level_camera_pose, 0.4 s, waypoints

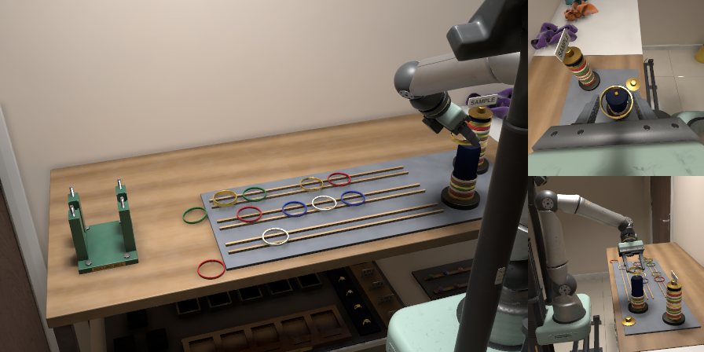R 442 660 1212, 65 71 26, 37 0 -93, 59. Camera 856, -1 53 85, 100 2 0
R610665553565571526537500407059

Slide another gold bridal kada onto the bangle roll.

R615666555566571526536500407054
